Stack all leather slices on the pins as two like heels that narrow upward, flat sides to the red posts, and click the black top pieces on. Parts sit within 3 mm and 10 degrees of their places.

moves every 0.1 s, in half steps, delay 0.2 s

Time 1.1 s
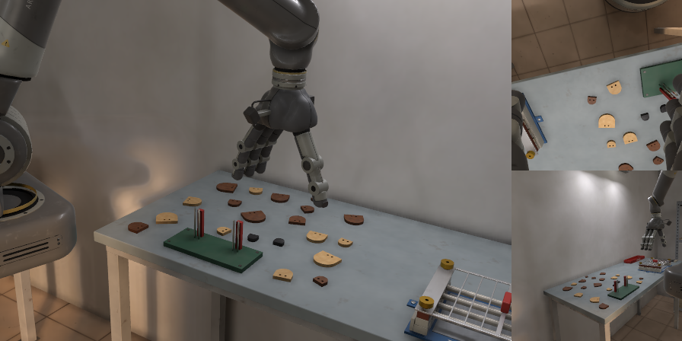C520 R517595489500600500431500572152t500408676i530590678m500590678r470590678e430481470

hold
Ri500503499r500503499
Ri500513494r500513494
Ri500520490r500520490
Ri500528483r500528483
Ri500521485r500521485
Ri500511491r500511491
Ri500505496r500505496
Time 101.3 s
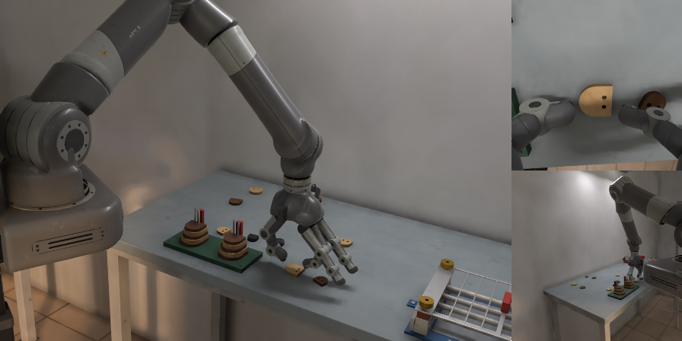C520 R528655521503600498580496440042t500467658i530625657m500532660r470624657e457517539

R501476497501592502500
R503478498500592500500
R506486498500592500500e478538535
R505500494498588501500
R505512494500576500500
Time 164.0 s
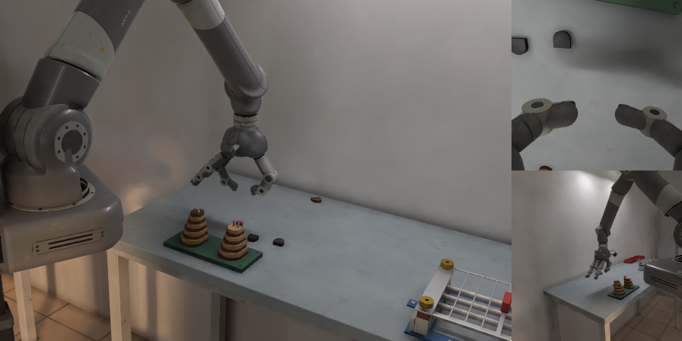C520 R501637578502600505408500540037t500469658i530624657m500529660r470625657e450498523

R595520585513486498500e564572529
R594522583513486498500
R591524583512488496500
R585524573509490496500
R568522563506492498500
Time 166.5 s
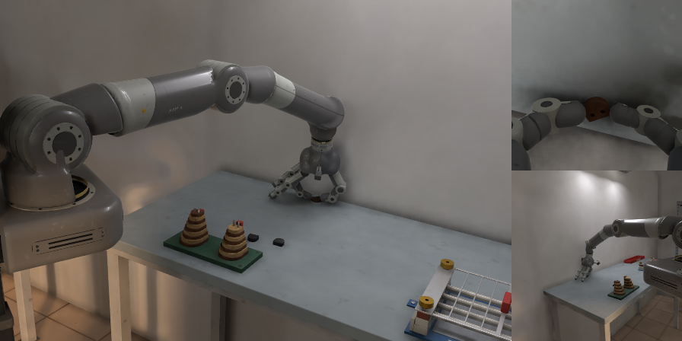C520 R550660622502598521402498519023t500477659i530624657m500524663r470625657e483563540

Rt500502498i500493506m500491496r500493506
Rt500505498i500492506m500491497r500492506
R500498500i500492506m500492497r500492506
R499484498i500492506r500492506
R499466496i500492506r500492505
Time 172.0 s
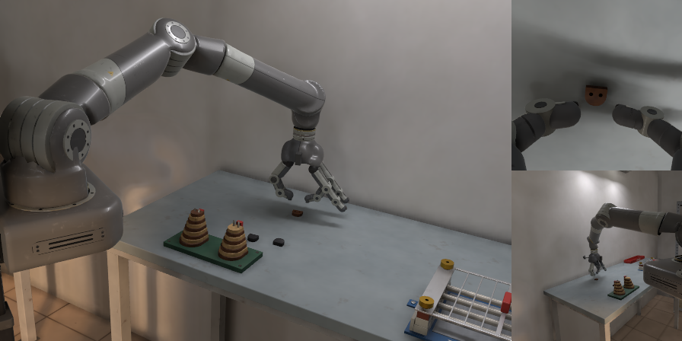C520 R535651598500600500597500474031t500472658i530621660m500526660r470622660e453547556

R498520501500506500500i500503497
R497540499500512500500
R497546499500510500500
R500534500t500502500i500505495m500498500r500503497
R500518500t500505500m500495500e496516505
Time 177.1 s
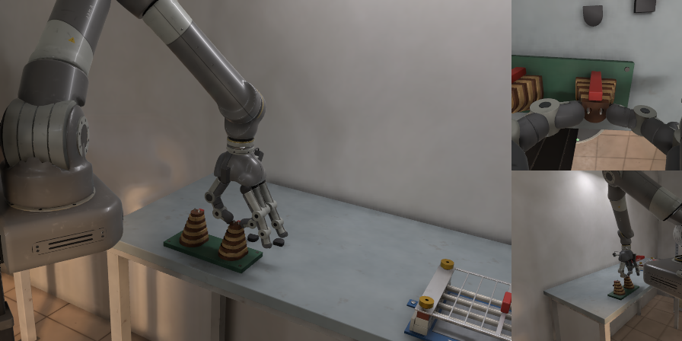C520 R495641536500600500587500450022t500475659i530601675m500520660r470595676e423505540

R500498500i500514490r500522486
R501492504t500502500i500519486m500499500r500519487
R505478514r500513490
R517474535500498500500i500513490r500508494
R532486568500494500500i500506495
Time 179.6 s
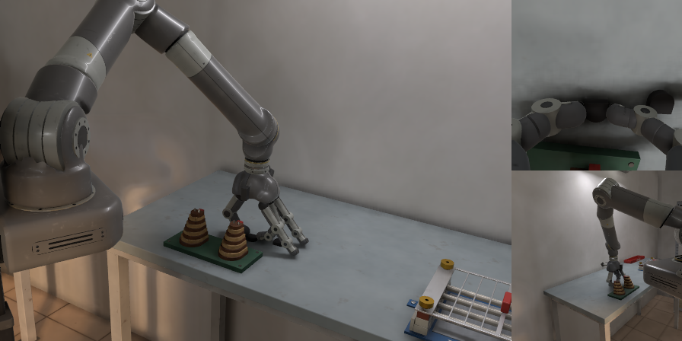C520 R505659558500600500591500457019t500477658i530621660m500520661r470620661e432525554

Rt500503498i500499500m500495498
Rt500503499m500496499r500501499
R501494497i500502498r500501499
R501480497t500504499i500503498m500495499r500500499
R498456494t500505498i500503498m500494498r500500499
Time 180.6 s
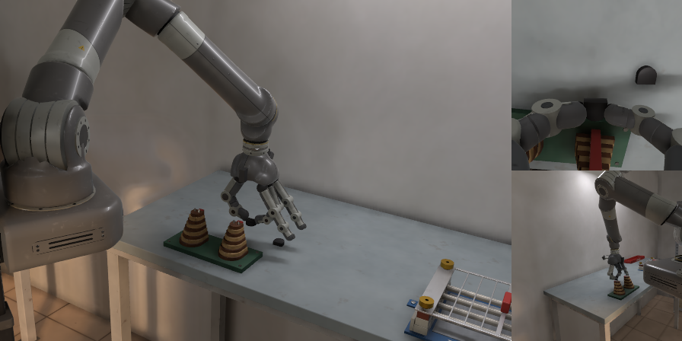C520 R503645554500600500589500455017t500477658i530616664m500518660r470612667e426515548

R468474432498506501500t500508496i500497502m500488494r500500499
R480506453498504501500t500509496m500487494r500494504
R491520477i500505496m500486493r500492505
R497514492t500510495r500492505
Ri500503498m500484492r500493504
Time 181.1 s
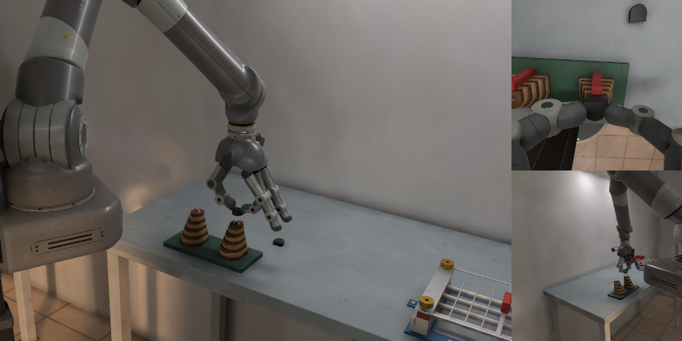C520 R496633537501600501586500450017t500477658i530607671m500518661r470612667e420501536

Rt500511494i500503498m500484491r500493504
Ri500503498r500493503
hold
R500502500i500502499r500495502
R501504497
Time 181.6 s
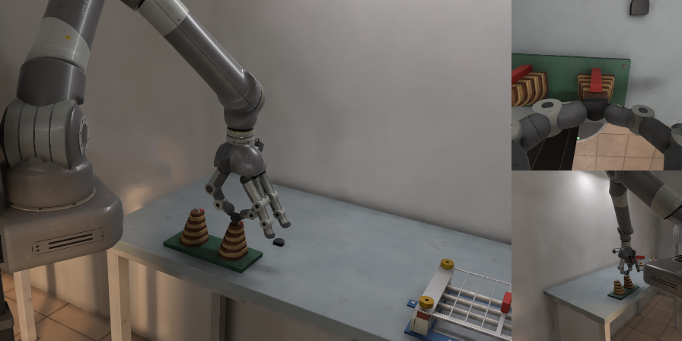C520 R495635536500600500586500450017t500478658i530607671m500518661r470600674e420502537

R502506499
R500508500e501508509
R500508500e501510509
R500510500
R500514500
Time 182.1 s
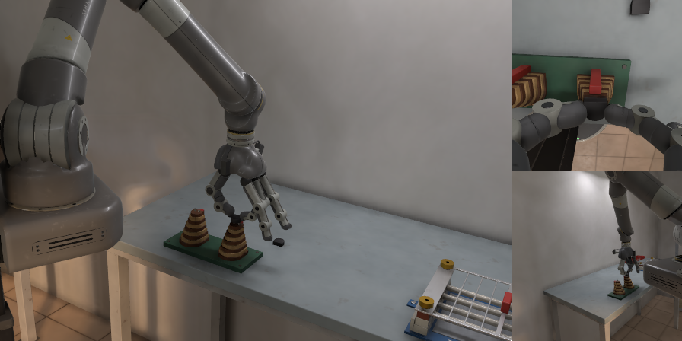C520 R495637536500600500586500450017t500478658i530608670m500518661r470595676e421503538

R500516500
R500522500
R500524500
hold
hold
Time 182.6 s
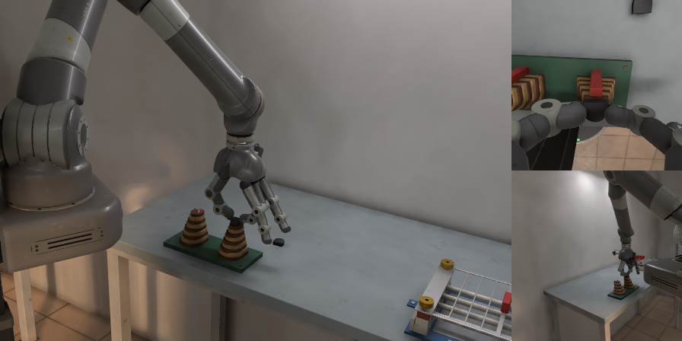C520 R495638536500600500586500449018t500477657i530608670m500518659r470595676e421504539

R500506500
R500492500m500480492
R500492500t500513495m500480491
Rt500513493m500480489
R500496500i500499500
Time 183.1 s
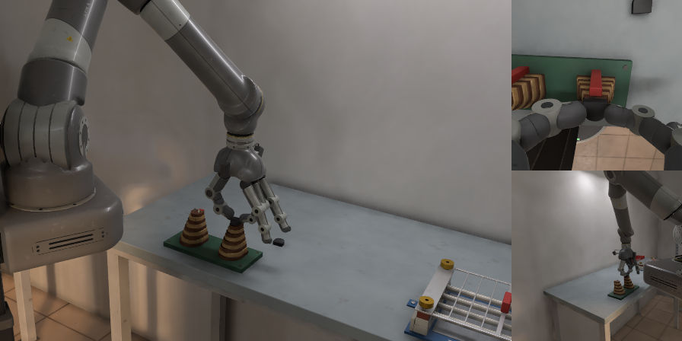C520 R495638536500600500586500450017t500477658i530608670m500517660r470595676e421503539

Rm500480488
Rt500510494m500484491
R500498500t500503498i500501500m500494497
R500500500t500499500i500500501m500501500
R500498500t500498500i500501500m500502500
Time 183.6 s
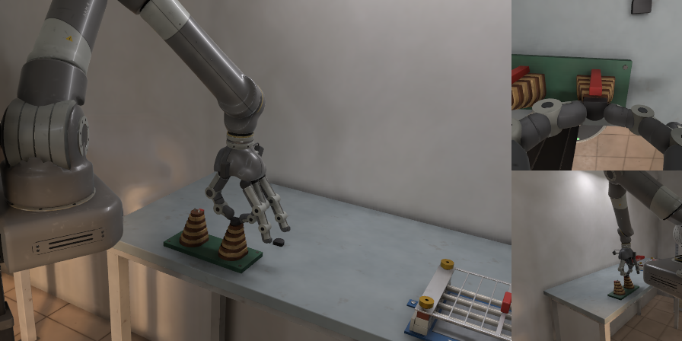C520 R495638536500600500586500450017t500477659i530607670m500517661r470595676e421503539

R503494501t500496500m500504500
R512486506t500494500i500504497m500507500r500507497
R525482515500498500500t500496500i500506496r500518490
R554498536500496500500t500499499i500513490r500520488
R583522552500492500500i500513490r500518488
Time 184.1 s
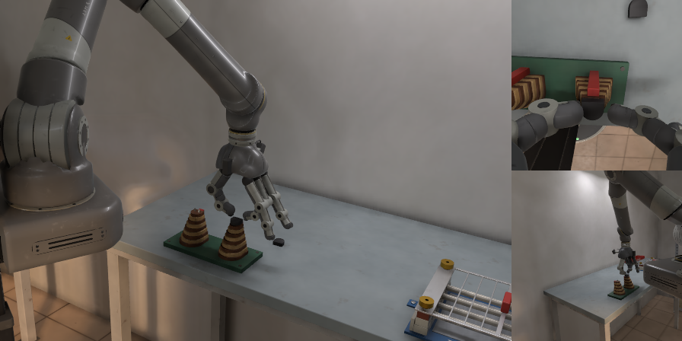C520 R497635537500600500587500450026t500473659i530608670m500522661r470599674e421503538

R594548559500490500500i500509493r500513490e575570548
R585560553500490500500i500505496r500508493e574578544
R560560537502492499500i500505496r500505496e558564531
R534552520
R513530508502498499500
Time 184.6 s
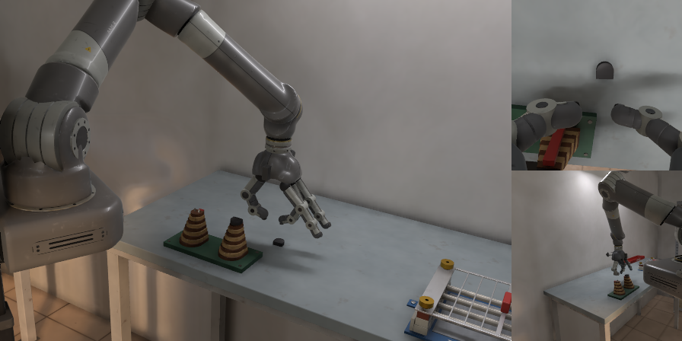C520 R518645550499600499590500457028t500473658i530621660m500525661r470622659e436517548

Ri500503497
hold
Ri500503497
R500504500
R500522500i500504496r500500499
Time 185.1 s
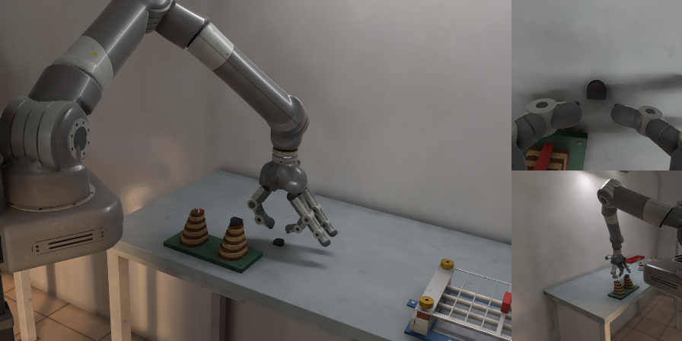C520 R521651552500600500591500458028t500473658i530622659m500525661r470624657e441523550

R500540500500502500500
R500540500r500501499
R498530501t500504500i500503497m500495499
R499516498t500505500m500494499
R499506498i500503497
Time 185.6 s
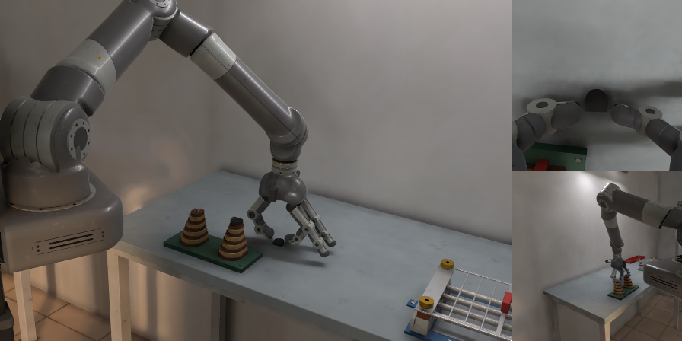C520 R521658552500600499590500457028t500473658i530622659m500525661r470625656e444527552

Rt500503500i500503497m500495500
R500498500t500499500m500499500
Rt500501499i500502498m500495498r500498502
Ri500501499r500494505
R500500500t500503499i500499500m500495498r500494505
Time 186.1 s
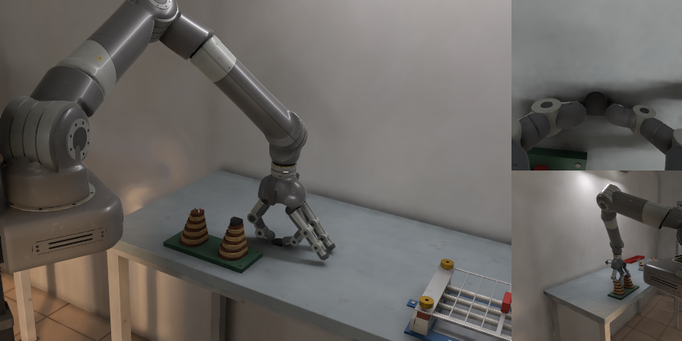C520 R521659552500600500590500457019t500477658i530621661m500519660r470625657e444528552

Rr500495504
R500496500t500504498i500500499m500494498r500494505
R500482500500496500500t500505498i500501499r500493505
R497462499500488500500m500493497
R493438500500458500500t500506497i500502498m500491496r500495503
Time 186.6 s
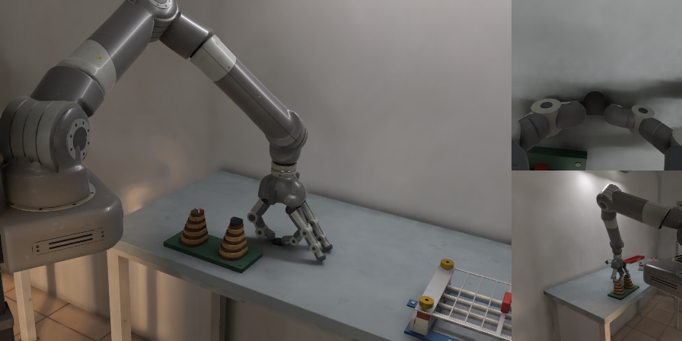C520 R521658552500600500591500458017t500477658i530614666m500518660r470617664e444528552

R488422501500426500500t500507497i500502498r500495503e486428456
R482424498500410500500i500502499m500490495r500494504e486424449
R474432498500404500500e487428443
R467438498498402501500t500508496i500502498m500488494r500495503e485432440
R460444499498404501500t500509496m500487494r500495503e484436438
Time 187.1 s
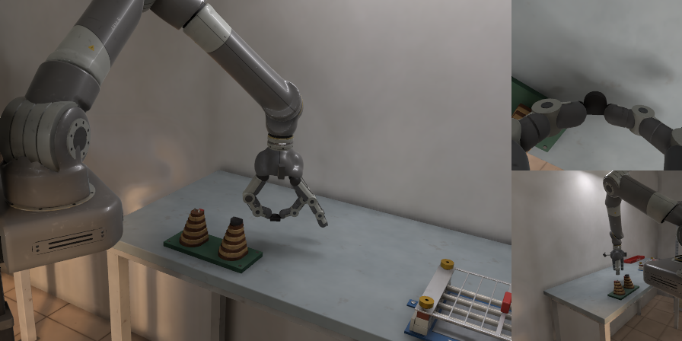C520 R517641552501600500599499515017t500477658i530612668m500518660r470608669e441512543

R450452498498404501500t500509495i500497502m500486493r500495503e481440438
R443462498498404501500t500510495i500493504m500485493r500495502e479446439
R436472498498404501500i500492505m500485492r500496502e481454440
R433480498498404501500i500493504m500484491r500496502e482460442
R430488497498404501500t500511494i500493504r500496502e483468448
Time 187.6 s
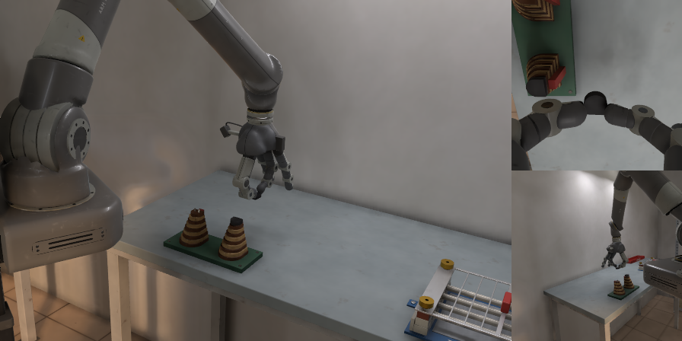C520 R504627551501600500546499589017t500477658i530608670m500518661r470600674e435494525

R430496497498404501500e486474456
R431506499498402501500i500495503r500497501e491480462
R431512499498402501500e493484469
R430522497499406503500e495490479
R432532496501414502500
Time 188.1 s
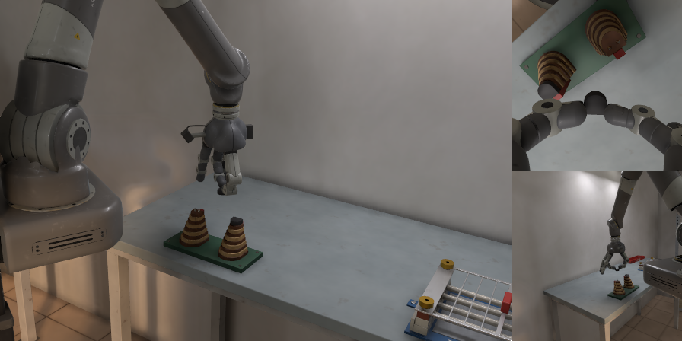C520 R485626551501600500455500589017t500478658i530599675m500518660r470595676e431485511

R447538498500440500500
R467536498500470500500
R484524499501488502500
hold
hold
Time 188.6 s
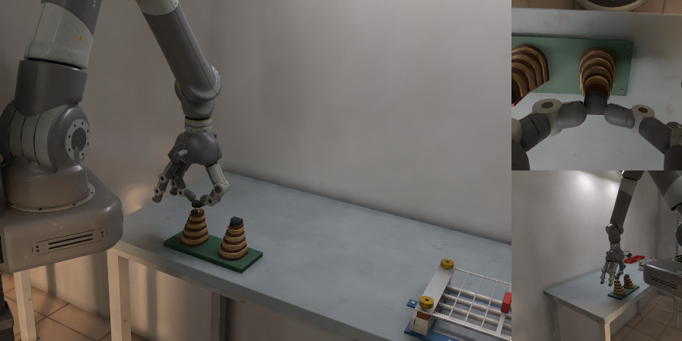C520 R471635550501600500414501550017t500478658i530598675m500518660r470595676e431485509

hold
R499500503500502500500
R502500503
R501504502500502500500
R500506500
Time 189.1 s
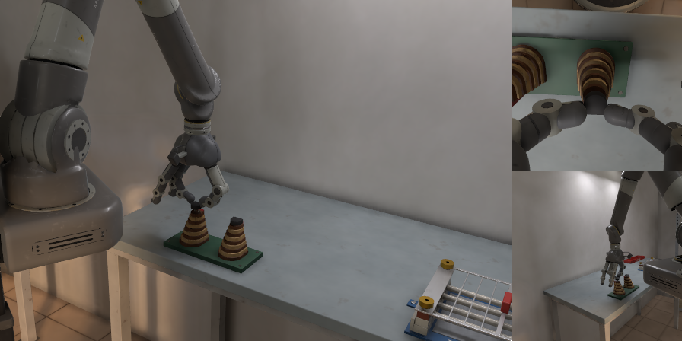C520 R471635550500600500414500551017t500478658i530598675m500518660r470595676e431485510

R500508500
R500510500
R500514500
R500516500
R500518500
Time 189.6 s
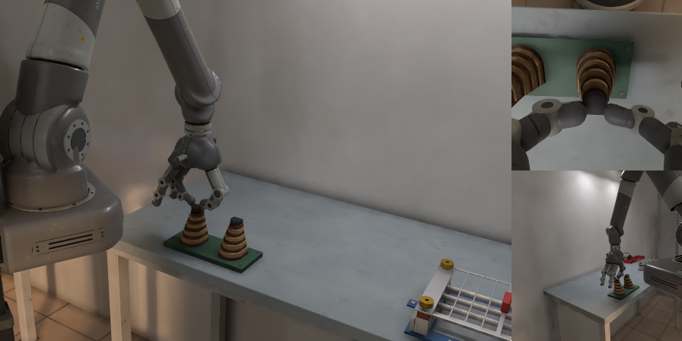C520 R471637550500600500414500551017t500477658i530598675m500518660r470595676e432486511

R500524500
R500522500498500501500
R498520501
hold
hold
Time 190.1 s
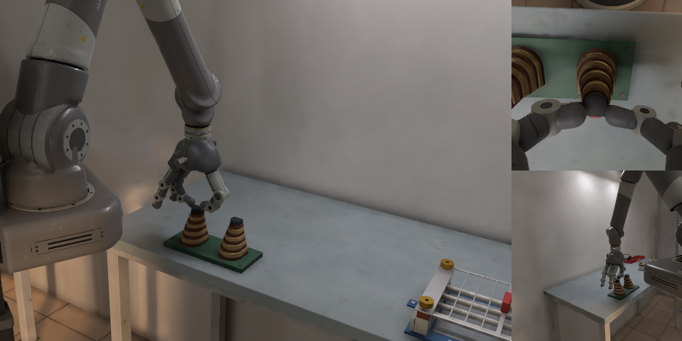C520 R471638550500600500414500551018t500477657i530598675m500518658r470595676e433486513

R498504501t500513496m500481493
R498492501t500513495m500480492
R500492500
Rt500514493m500481489
hold
hold
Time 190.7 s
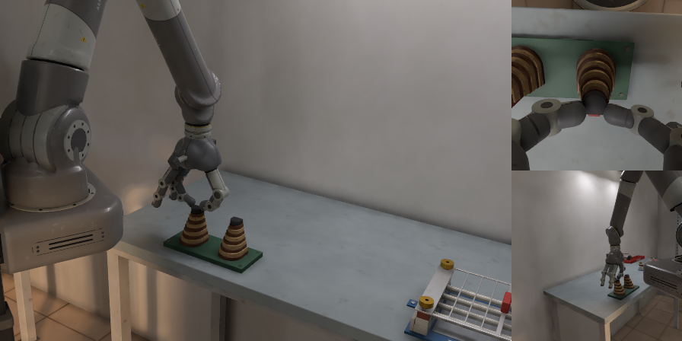C520 R471638550500600500414500551017t500477659i530598675m500517660r470595676e432486512

R500498500t500507496m500489494
R498500501t500499500m500499500
Rt500498500m500501500
R500492500t500497500m500503500
R500474500t500496500m500505500
R500452500t500496500i500510494m500507500r500511494
R502430503t500498499i500515491r500520489
R507416510i500516490r500520488
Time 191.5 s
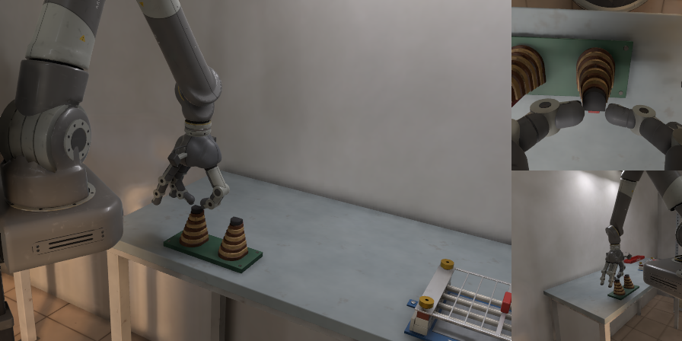C520 R471635551500600500414500551021t500475659i530598675m500520661r470595676e432485510

R513416518i500514490r500514491
R514424524i500511491m500500499r500511492
R513442525i500509492r500509493
R512460521
R508480511
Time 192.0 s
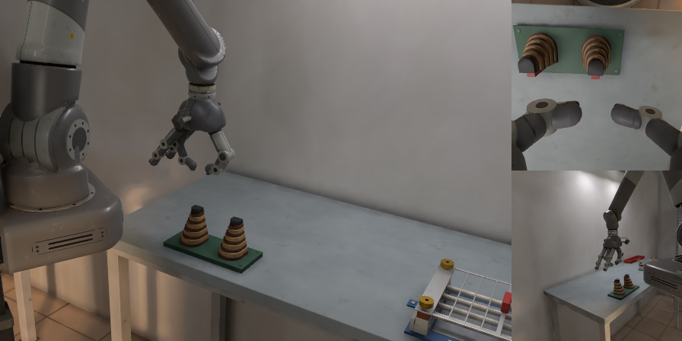C520 R473614554500600501414500551029t500473658i530619662m500525661r470619662e426479496

Rt500501500i500502499
R501500502
hold
hold
hold
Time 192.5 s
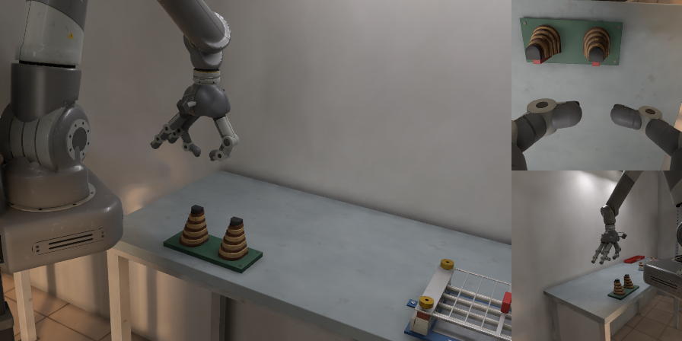C520 R475608557500600500414500551028t500473658i530625656m500524660r470624657e426479495

hold
hold
hold
hold
hold
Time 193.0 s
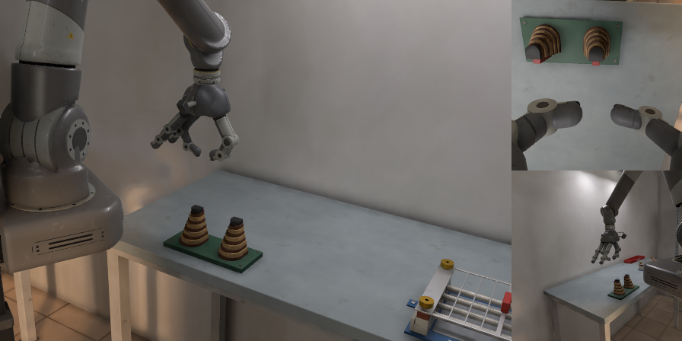C520 R475608557500600500414500551028t500473658i530625657m500524660r470624657e426479496

hold
hold
hold
hold
hold
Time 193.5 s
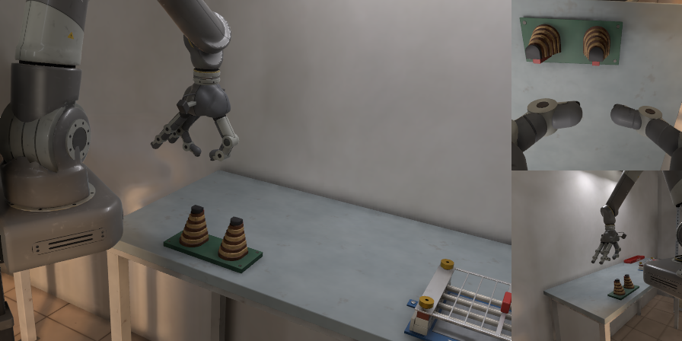C520 R475608557500600500414500551027t500473658i530625657m500524660r470624657e426479495

done
